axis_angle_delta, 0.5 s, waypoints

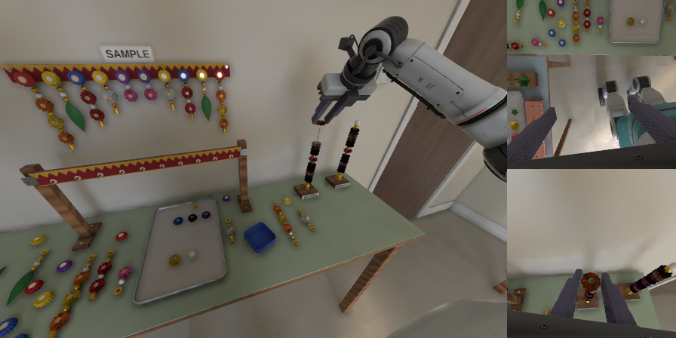R 565 -490 341, 60 -21 -77, -34 -94 -1, 34. L 260 267 378, 0 0 -100, 0 -100 0, 128. Head -26 33. Camera 150 -38 514, 75 -36 -55, -43 -90 0

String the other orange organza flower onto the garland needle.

right position: 1.0 -1.5 -0.1; rotation: -0.84 -0.31 -0.45 0.9; gripper: 3.2
left position: 0.0 0.0 0.0; rotation: 0.11 0.19 0.97 0.1
head: 0.1 0.0
